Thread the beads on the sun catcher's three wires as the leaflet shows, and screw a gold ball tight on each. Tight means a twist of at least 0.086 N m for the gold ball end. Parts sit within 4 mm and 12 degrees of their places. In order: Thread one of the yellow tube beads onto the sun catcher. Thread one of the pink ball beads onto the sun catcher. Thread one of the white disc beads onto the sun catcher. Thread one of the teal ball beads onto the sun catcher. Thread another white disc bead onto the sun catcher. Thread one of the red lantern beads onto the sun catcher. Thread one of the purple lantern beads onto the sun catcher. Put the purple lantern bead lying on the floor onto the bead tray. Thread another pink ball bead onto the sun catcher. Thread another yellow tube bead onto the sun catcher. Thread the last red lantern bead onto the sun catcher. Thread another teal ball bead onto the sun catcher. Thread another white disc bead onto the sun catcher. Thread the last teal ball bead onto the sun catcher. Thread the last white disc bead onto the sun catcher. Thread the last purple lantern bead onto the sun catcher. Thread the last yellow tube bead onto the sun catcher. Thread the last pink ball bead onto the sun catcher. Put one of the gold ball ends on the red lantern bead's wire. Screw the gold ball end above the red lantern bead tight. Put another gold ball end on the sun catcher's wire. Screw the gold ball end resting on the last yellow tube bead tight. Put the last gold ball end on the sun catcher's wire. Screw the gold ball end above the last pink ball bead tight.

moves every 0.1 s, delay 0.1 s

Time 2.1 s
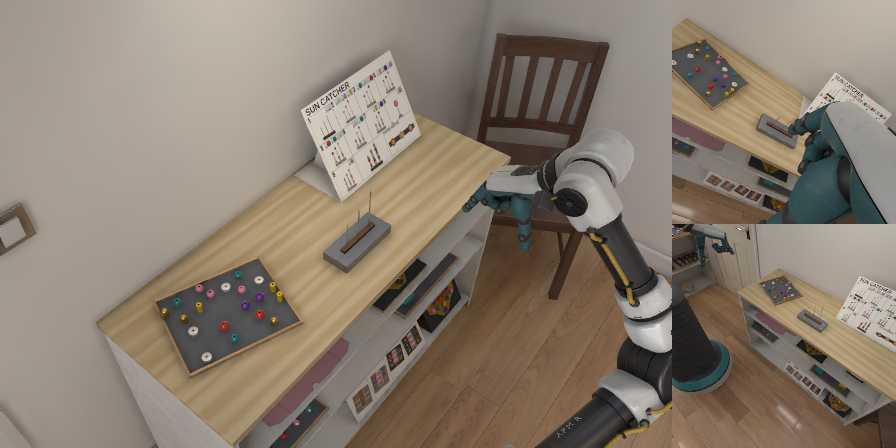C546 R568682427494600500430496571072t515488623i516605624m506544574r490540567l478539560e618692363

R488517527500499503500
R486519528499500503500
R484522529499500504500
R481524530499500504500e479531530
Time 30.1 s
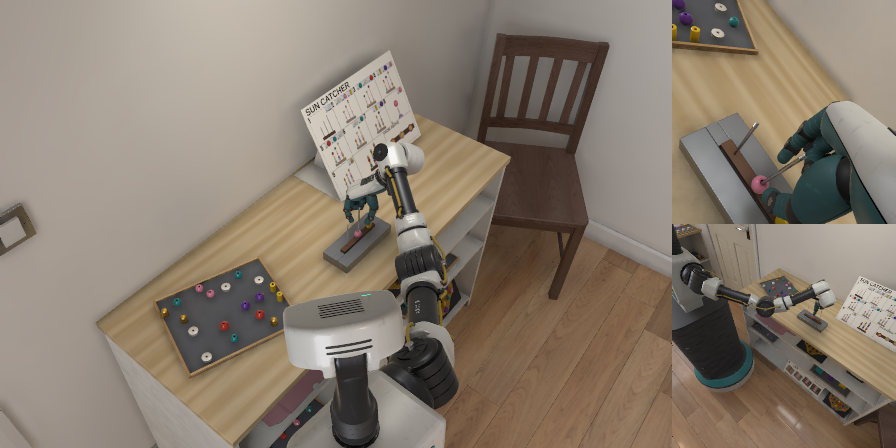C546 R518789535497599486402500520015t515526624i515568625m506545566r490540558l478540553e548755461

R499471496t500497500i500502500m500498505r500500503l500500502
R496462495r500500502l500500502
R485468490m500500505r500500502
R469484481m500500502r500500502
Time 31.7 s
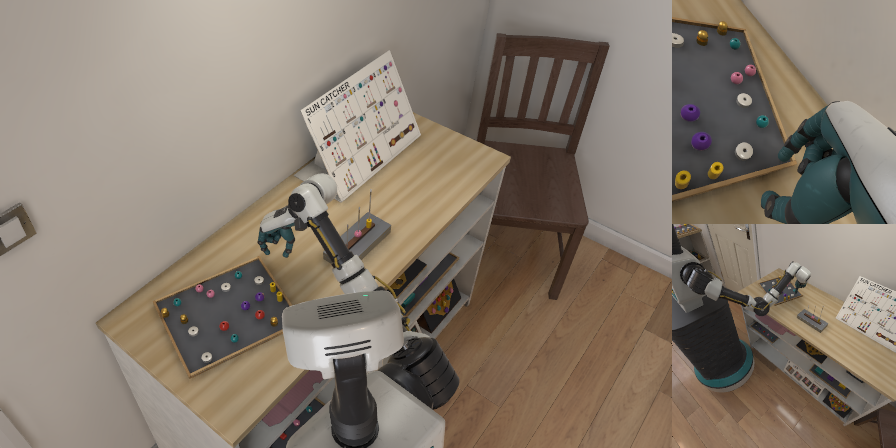C546 R465790507497599486402500520019t515523624i515571625m507543574r490540566l479539560e525777449

R475523485
R484522490
R492516494
R497507497
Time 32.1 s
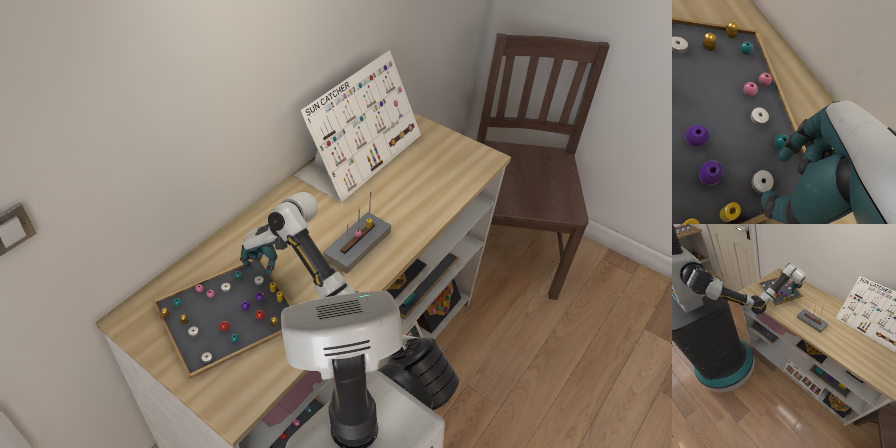C546 R453801502497599486402500520019t515523624i515571625m507543574r490540566l479539560e516782443

hold
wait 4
R501498500
hold
hold
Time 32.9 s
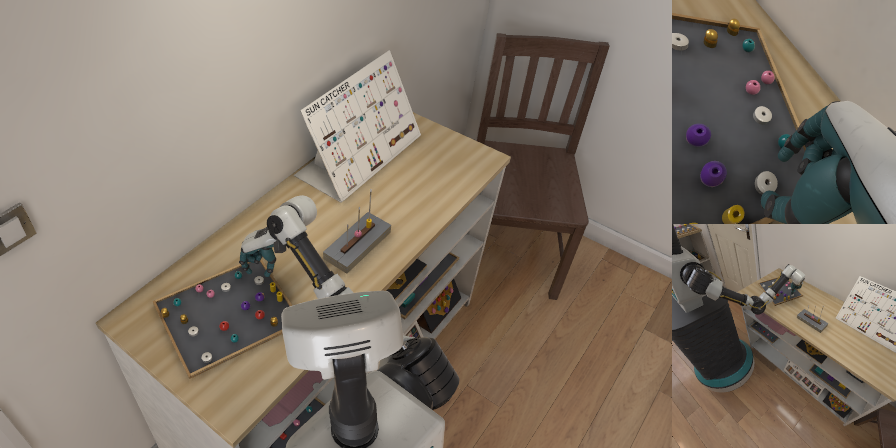C546 R453802501497599486402500520019t515523624i515571625m507543574r490540566l479539560e516783442

hold
R499504499
R498511499
R499517499
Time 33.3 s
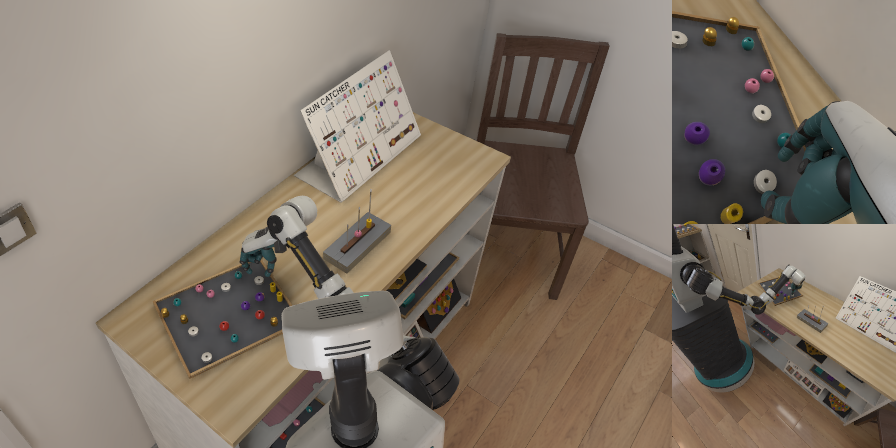C546 R452804502497599486402500520019t515523624i515571625m507543574r490540566l479539560e516783442

R500515499t500504500i500495500
R500510498
R500504498t500504500i500495500
Rt500504500i500495500
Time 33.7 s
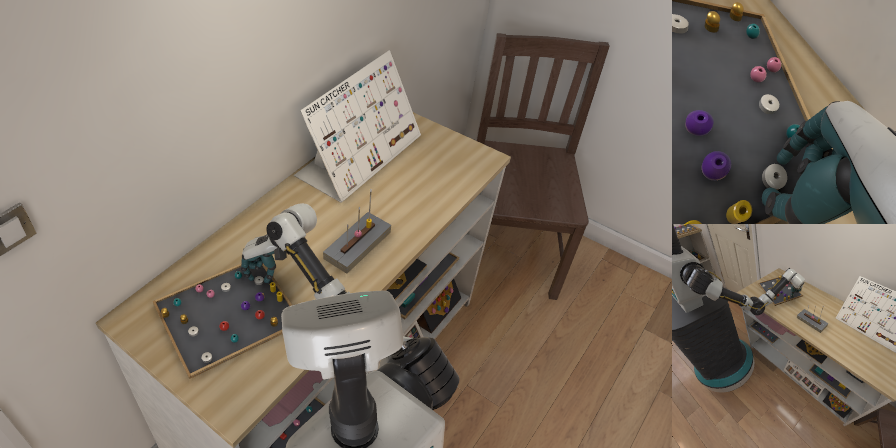C546 R452810502497599486402500520014t515526624i515567626m507543574r490540566l479539560e516784440

Ri500495500
Rt500504500i500494500
Rt500502500i500496499
Rt501507498i501492497m500500497r500500498l500500498
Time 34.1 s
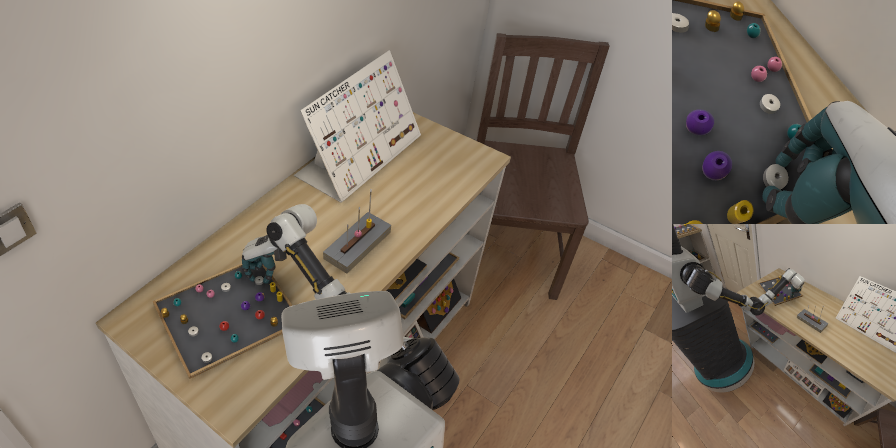C546 R452810502497599486402500520011t515528624i515564626m507543574r490540566l479539560e516785440

R503495500t501509498r500500497
R507487502501499500500t501511497i502491497m500500497l501500497
R516478506m500500497r500500497l501501497
R527473510500499500500i501491498m500500497r500500497
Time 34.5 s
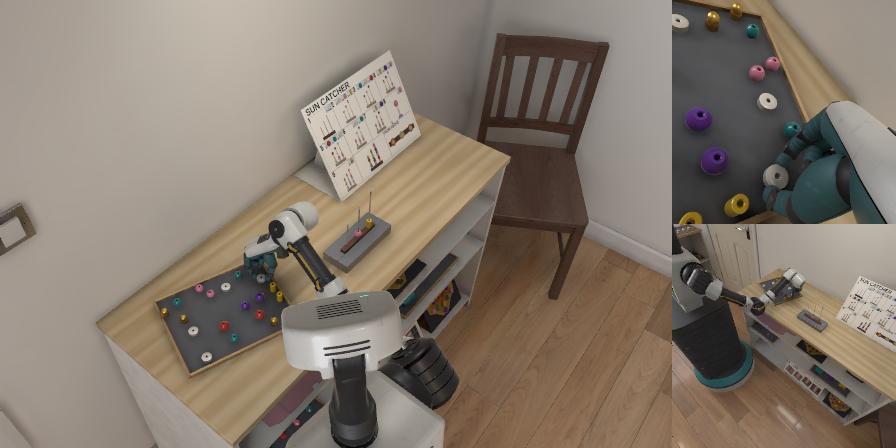C546 R454807503497599487402500519010t515529624i516563625m507544571r490540563l479539557e517784441

R537471515500498500500t501509498m500500497l500500498
R544470518m500500497r500500497l500500498
R547470518500498500500
R549471519499498500500m500500497r500501497l500501498
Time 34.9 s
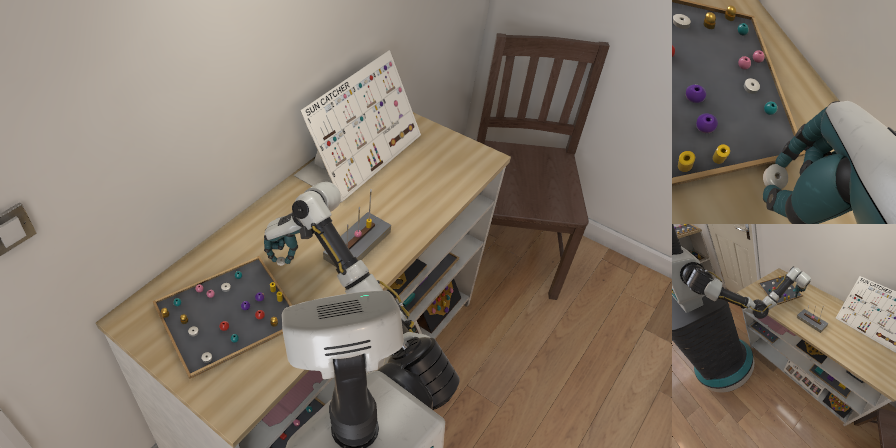C546 R469796509498599487401500517010t515529624i515563626m507544567r490540560l479540554e528780448

R548472519499497500500
R548473519t501510498m500500497r500501498l500501498
R549473519500498500500
R549474520500498500500
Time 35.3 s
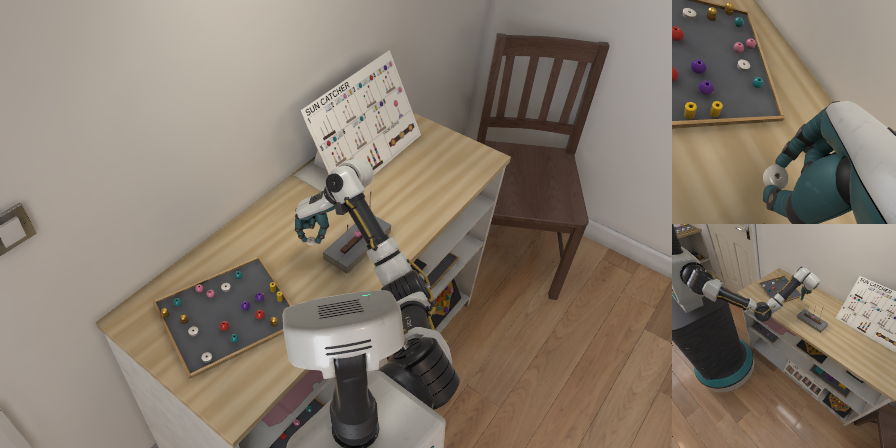C546 R486787516498599486401500514010t515529624i515563626m507544565r490541558l479541552e542770455

R546476518500498500500m500501499r500501499l500501499
R541479516500498500500
R531488511
R518499506r499501499
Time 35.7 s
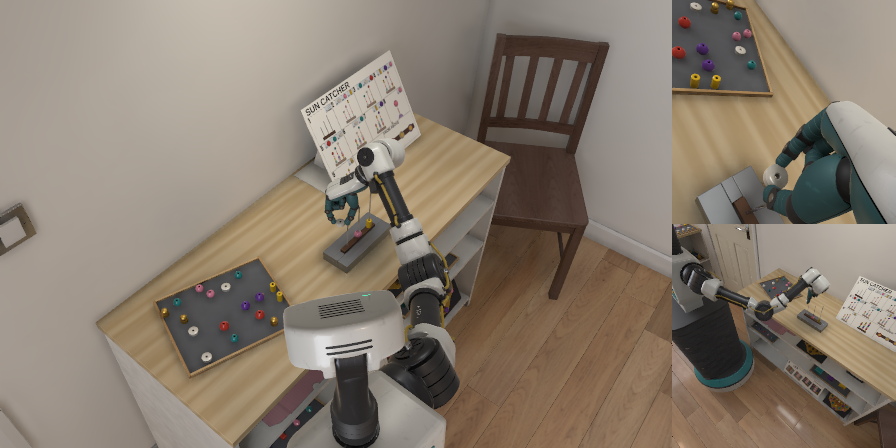C546 R507777524498599486401499511010t515529625i515563626m507545563r490542556l478542551e550760459

R508506502
hold
hold
R500498497
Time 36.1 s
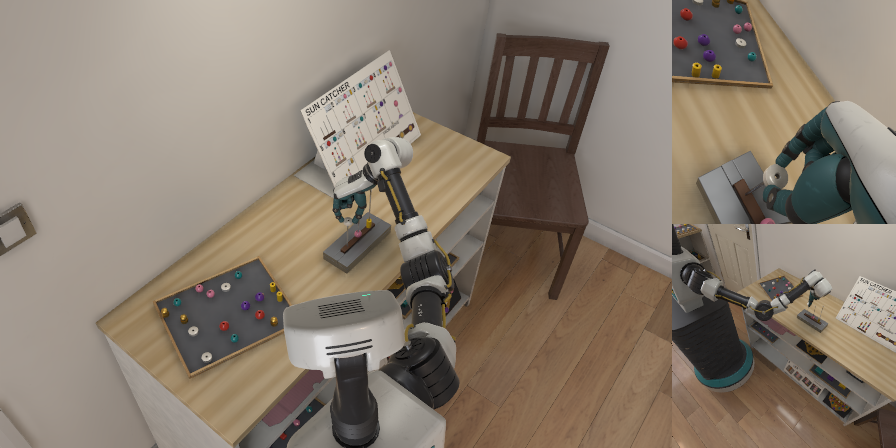C546 R510779526498599486401500511010t515529625i515563626m507545563r490543556l478542551e552758459

hold
hold
hold
R500500498
R500501498
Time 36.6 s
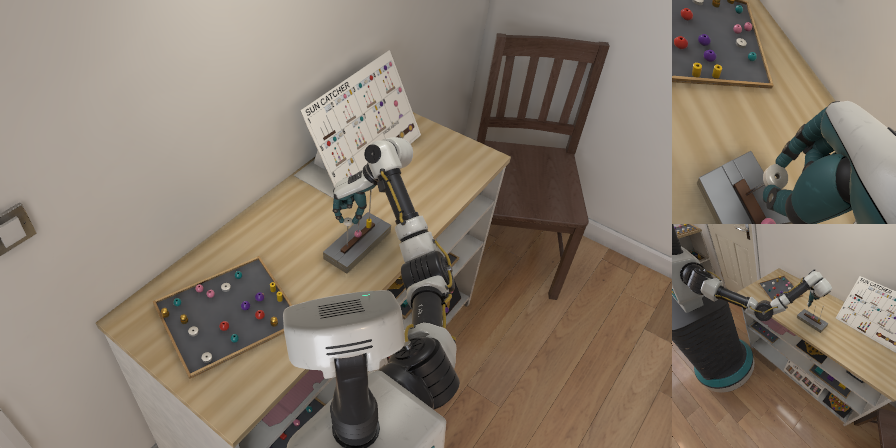C546 R510779526498599486401500511010t515529625i515563626m507545563r490543556l478542551e552758459

R500503498
R500504498
R500504498
R500502498
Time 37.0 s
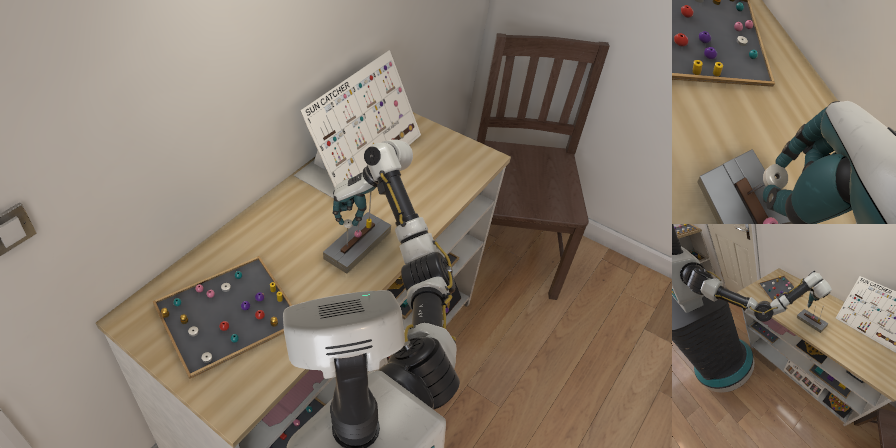C546 R510781525498599486401500511010t515529625i515563626m507545563r490543556l478542551e552759459

R500500498
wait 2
R500498498
hold
R500502498
R500510498
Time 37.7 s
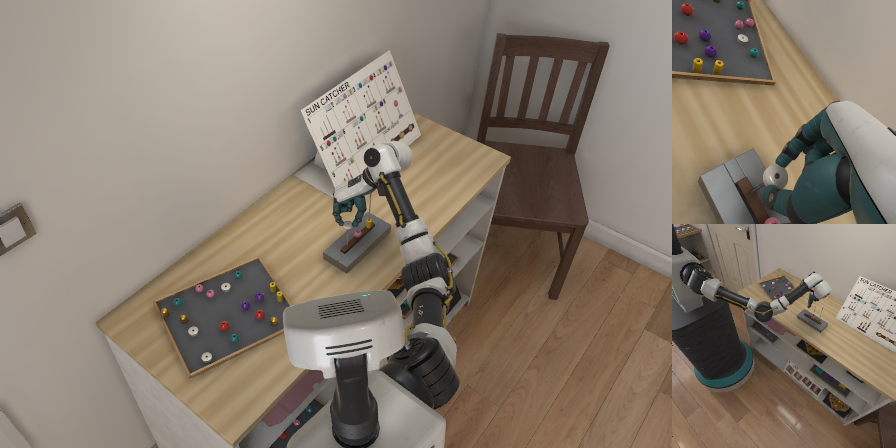C546 R510782525498599486401500511010t515529625i515563626m507545563r490543556l478542551e552759459

R500519498
R500525498
R500524498
R500521498
